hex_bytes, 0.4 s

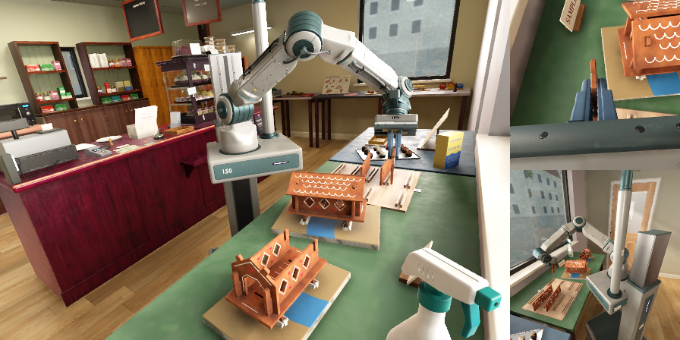R 369 262 748, -30 71 -64, -91 0 42, 5. Base. Camera 431, -3 34 94, 100 10 0

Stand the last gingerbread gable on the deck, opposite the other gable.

C849677D19E27FB60CF13800800800
